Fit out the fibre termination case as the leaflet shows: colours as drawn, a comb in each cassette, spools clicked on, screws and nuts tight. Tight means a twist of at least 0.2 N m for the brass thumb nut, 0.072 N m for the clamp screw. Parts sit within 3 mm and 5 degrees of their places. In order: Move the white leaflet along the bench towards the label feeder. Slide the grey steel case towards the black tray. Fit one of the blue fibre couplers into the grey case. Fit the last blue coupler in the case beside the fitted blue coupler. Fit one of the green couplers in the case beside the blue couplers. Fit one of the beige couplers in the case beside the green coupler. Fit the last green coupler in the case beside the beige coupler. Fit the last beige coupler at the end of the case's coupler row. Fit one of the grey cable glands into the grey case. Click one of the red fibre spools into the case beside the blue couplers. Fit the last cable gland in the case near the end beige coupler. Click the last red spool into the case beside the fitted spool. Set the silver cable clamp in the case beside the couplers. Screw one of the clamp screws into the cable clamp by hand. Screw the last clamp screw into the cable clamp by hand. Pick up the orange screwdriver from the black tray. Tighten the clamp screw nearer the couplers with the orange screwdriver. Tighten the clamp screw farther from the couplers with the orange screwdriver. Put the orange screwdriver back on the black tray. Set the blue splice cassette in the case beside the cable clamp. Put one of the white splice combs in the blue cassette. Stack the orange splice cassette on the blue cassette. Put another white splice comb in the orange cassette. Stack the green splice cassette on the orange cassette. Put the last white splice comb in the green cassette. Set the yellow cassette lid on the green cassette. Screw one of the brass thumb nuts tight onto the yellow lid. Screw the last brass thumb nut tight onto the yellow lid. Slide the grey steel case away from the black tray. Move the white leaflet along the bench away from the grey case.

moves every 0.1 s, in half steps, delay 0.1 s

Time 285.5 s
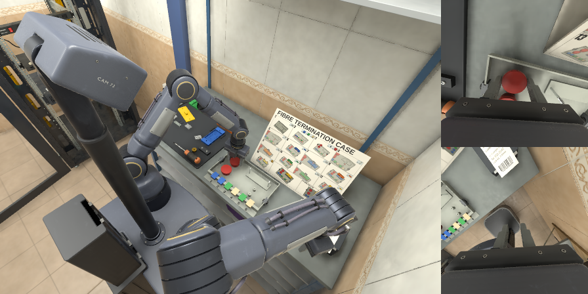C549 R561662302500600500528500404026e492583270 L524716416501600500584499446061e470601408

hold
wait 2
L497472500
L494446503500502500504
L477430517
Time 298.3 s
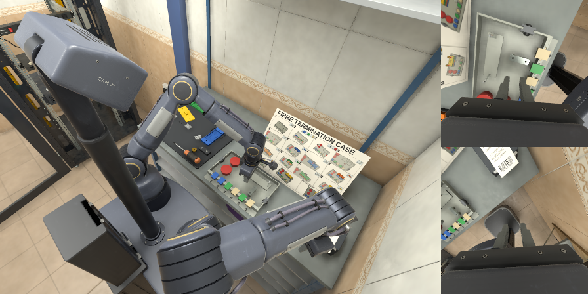C549 R561662302500600500528500404026e492583270 L534701383500600500450500413021e472600403

L454498545500462500500
L454498545500464500500
L456500546500464500500
L457500545500464500500
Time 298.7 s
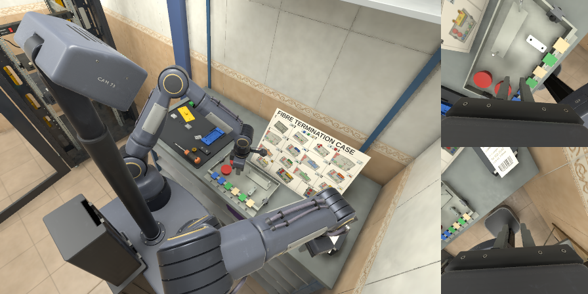C549 R561662302500600500528500404026e492583270 L524702393501600500476500403021e464596406

L454498545501462501500
L456498543501464501500
L457498545500464500500
L454500547500462500500
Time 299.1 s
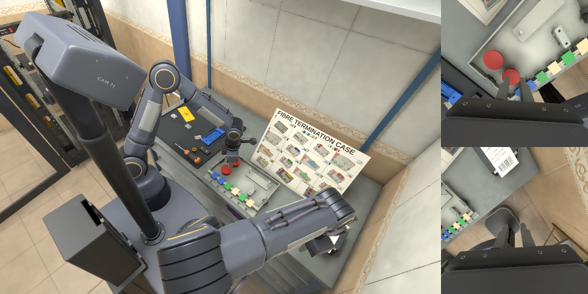C549 R561662302500600500528500404026e492583270 L515702403500600500504500400021e457592408

L454500545500462500500
L456498543500464500500
L456498546500464500500
L454498545500464500500
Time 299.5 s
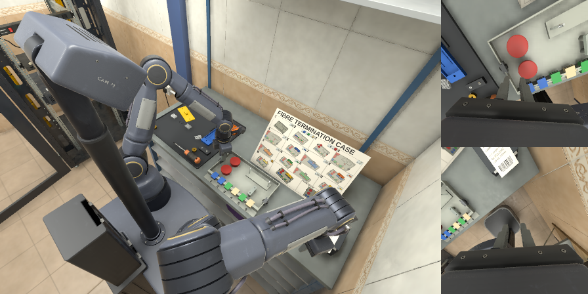C549 R561662302500600500528500404026e492583270 L506702413500600500532499405021e450590409

L454500545500462500500
L457500545500462500500
L457500545501464501500
L457498545501464501500
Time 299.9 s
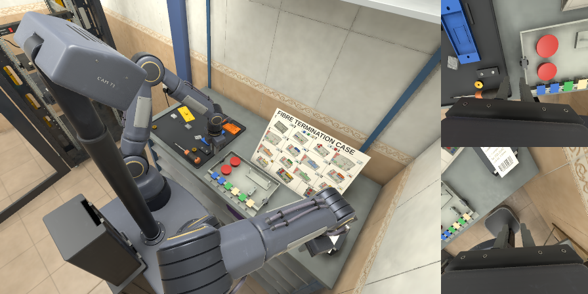C549 R561662302500600500528500404026e492583270 L497702423500600499557499418021e444588411

L456498543500464500500
L456498543500464500500
L456500543500464500500
L460504542500466500500
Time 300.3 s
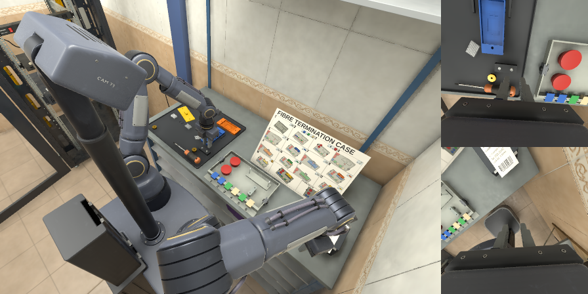C549 R561662302500600500528500404026e492583270 L487702433500600499578499437021e438587412

L466518533500472500500
L476530524501480501500
L486538511501488501500
L494536503
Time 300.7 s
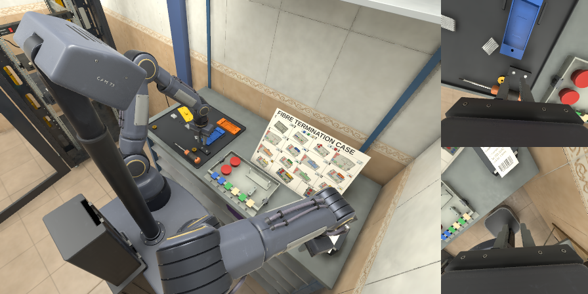C549 R561662302500600500528500404026e492583270 L481707439500600500588500453021e437588414

L497524500
hold
hold
L499498499
hold
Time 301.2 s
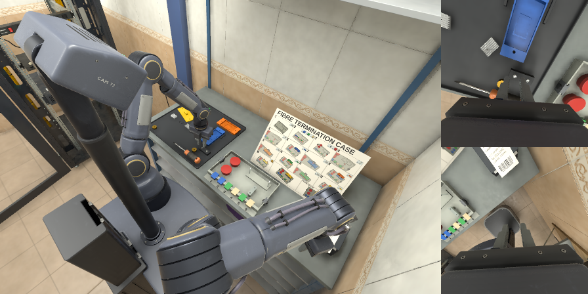C549 R561662302500600500528500404026e492583270 L481711440500600500589500454021e440590416

hold
L499500499
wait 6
L499512499
L499524499
L499528499
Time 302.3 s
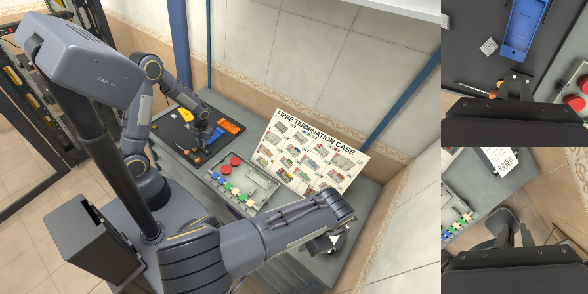C549 R561662302500600500528500404026e492583270 L481712440500600500589500454021e441591416

L499522499500500500479
L499512499
hold
hold
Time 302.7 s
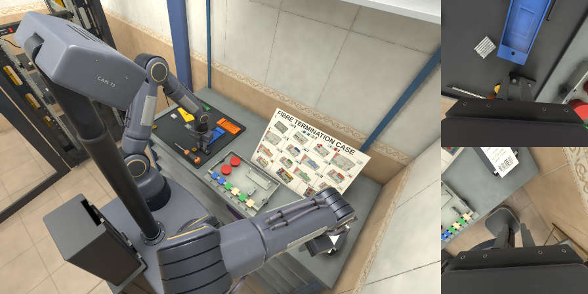C549 R561662302500600500528500404026e492583270 L481717439500600500589500454017e444593418

hold
hold
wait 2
L497474500
L499446499
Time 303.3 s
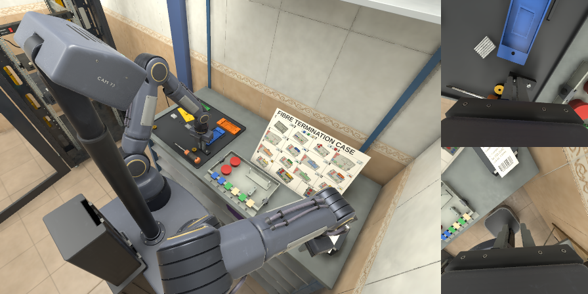C549 R561662302500600500528500404026e492583270 L481717439500600500589500454008e444593418

L506424492500496500500
L514414480500490500500
L532436461500478500500
L547468443500468500500
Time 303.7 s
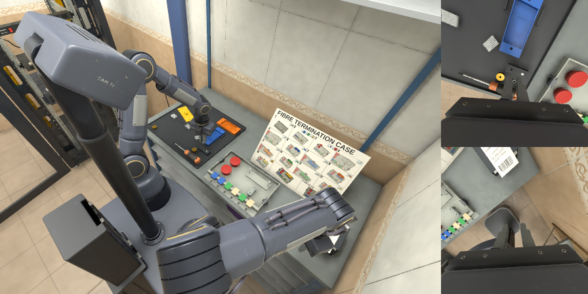C549 R561662302500600500528500404026e492583270 L483700437500600500591500459008e436587412

L553490434500464500500
L555498433500462500500
L555500433500462500500
L553500434499464499500
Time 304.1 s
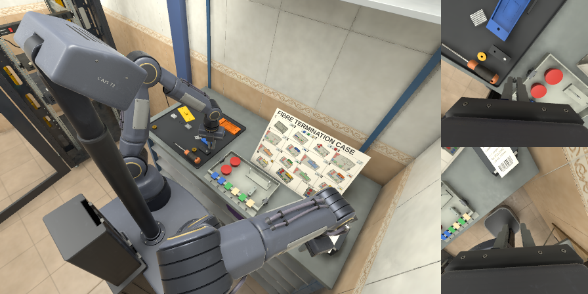C549 R561662302500600500528500404026e492583270 L494698425500600500598500481008e442585405

L552500436500464497500
L553498434501462499500
L552498433500462500500
L553498434500464500500
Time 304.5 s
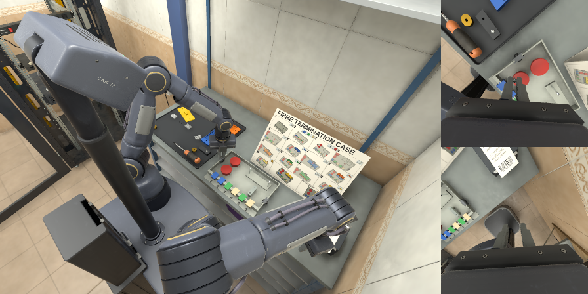C549 R561662302500600500528500404026e492583270 L507698409500600500599500513008e452585397

L552500436500464500500
L553500434499462499500e539512462
L553498434499462499500
L552498436500464500500
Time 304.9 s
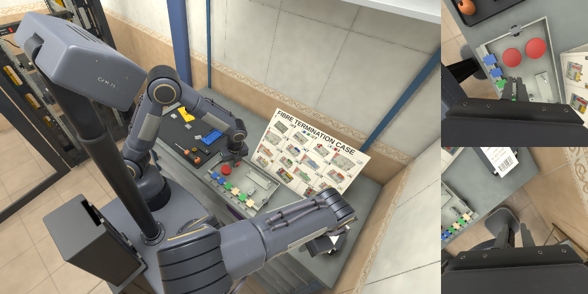C549 R561662302500600500528500404026e492583270 L519698394500600500592500540008e461587387

L552498433501462499500
L552500436501462499500
L549502438499466499500
L545508443499468499500
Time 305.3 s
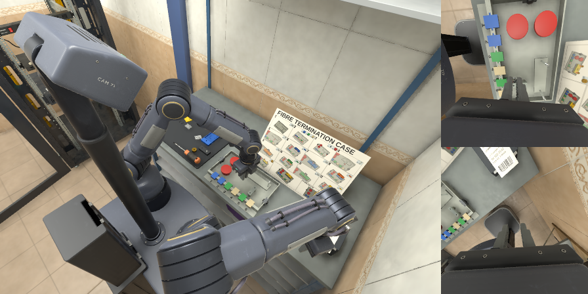C549 R561662302500600500528500404026e492583270 L532698380500600500577500564008e469591376

L533522457500474500500
L523536472500484500500
L510542487500492497500
L500538497
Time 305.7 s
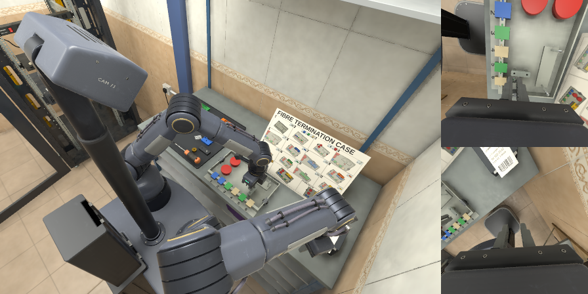C549 R561662302500600500528500404026e492583270 L539704372500600500566500575008e477597368

L497524500500500500500
hold
hold
hold
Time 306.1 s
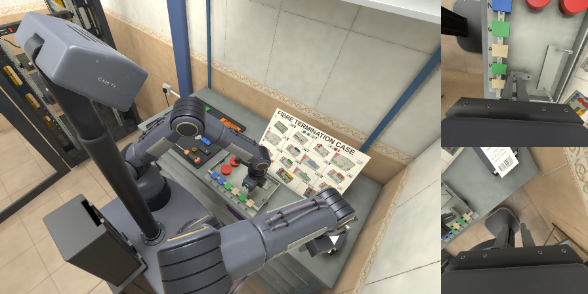C549 R561662302500600500528500404026e492583270 L539709372500600500565500576008e479600368

hold
hold
L496498501
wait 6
L496500501
L494504500
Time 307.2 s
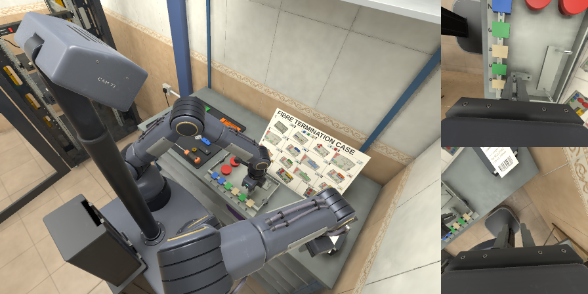C549 R561662302500600500528500404026e492583270 L539709372500600500565500576008e479599368

L494508500
L497508500
L497508500
L497506500
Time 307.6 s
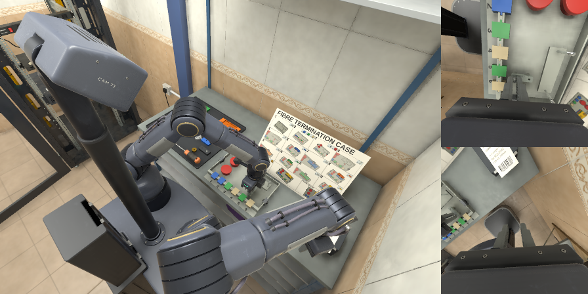C549 R561662302500600500528500404026e492583270 L538710372500600500565500576008e480600368

L497506500
L497508500
L499508501
L499508501
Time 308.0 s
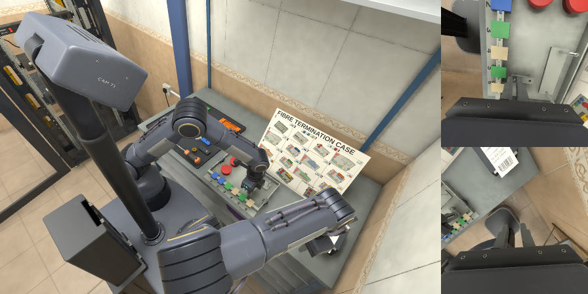C549 R561662302500600500528500404026e492583270 L538712372500600500565500576008e480601368

L497506500
L497502500
L497498500
hold
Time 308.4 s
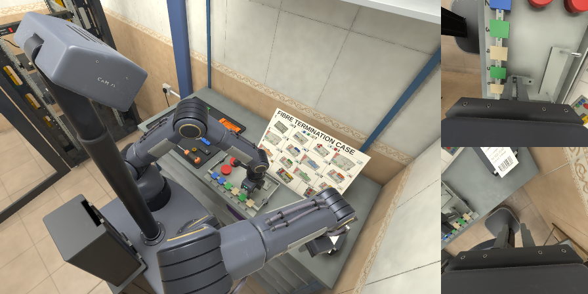C549 R561662302500600500528500404026e492583270 L538713372500600500565500576008e481601368

hold
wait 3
L497498500500544500500
L497498500500590500500
L497498500499606499500
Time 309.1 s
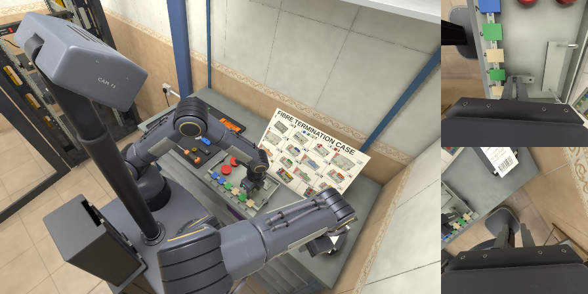C549 R561662302500600500528500404026e492583270 L538713372500600500580500560008e481601369

L497500500499608499500
L497500500499608501500
L497500500499606501500
L497500500499608501500
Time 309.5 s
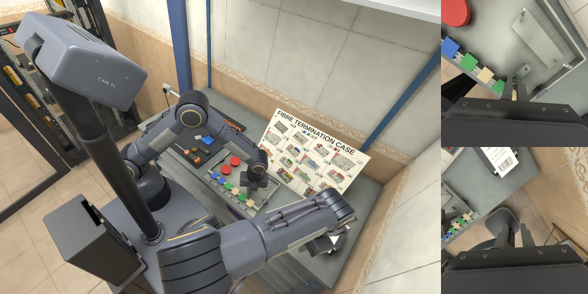C549 R561662302500600500528500404026e492583270 L538713372500600500599500484008e481601378

L497500500500608500500
L497500500500608500500
L497500500499606501500
L497500500497606500500
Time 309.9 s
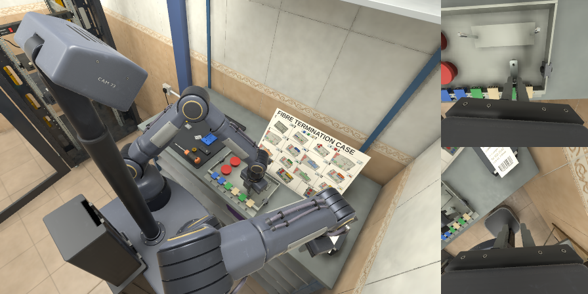C549 R561662302500600500528500404026e492583270 L538713372500600500556500417008e481603387

L497500500499608499500e501518547
L497500500500608500500
L497500500500602500500
L497500500500576500500
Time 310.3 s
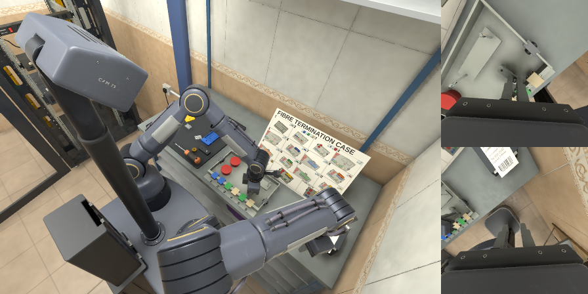C549 R561662302500600500528500404026e492584270 L538713372500600500479500402008e482607397

L497500500500550500500
L497500500500536500500
L497500500500536500500
L497500500500536500500
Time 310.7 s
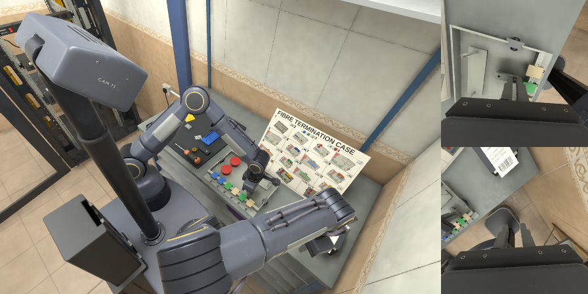C549 R561662302500600500528500404026e492583270 L538713372500600500444500417008e482609401

L497500500500540500500
L497500500500564500500
L497500500499592501500
L497500500497604500500
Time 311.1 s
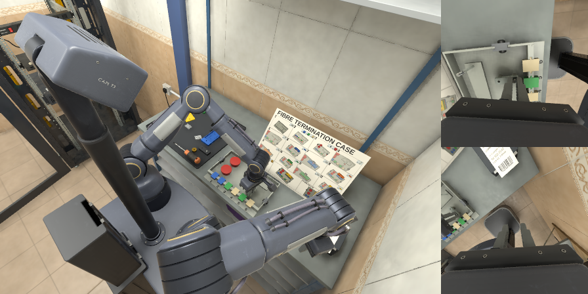C549 R561662302500600500528500404026e492583270 L538713372500600500415500448008e482611404

L497500500499602499500
L497500500500580500500
L497500500500550500500
L497500500500538500500
